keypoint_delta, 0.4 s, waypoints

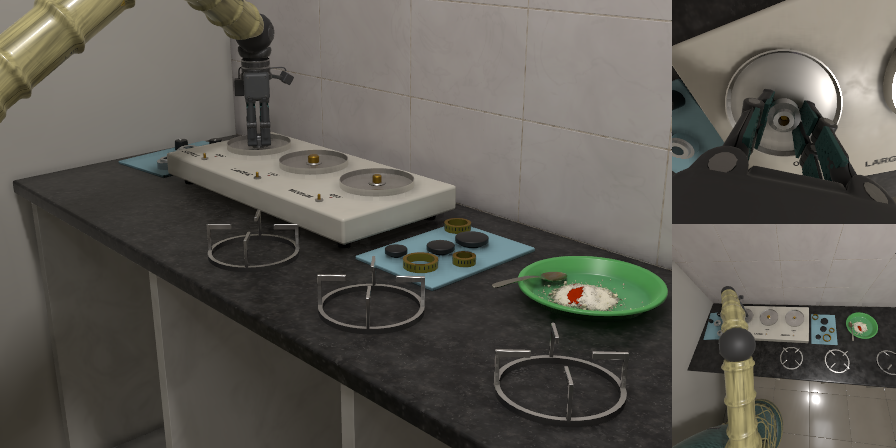R -186 500 2003, -1 100 -1, 10 -1 -99, 36. Base. Camera 597, -1 34 94, 100 2 0

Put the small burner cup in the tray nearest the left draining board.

R500500500498500515501500485 B500500500
